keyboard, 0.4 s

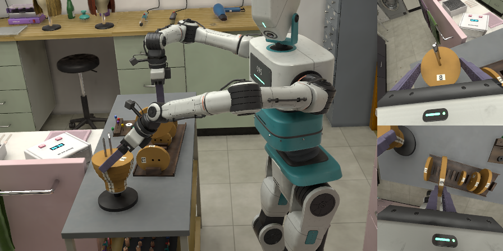R -143 769 1678, 1 100 -7, -1 7 100, 14. L -298 822 1433, -68 71 21, 30 0 95, 125. Base. Camera 994, -2 45 89, 100 6 0

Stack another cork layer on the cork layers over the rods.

R> a2 r19 s23 k7 q14 x14 L> d35 r38 s12 z3
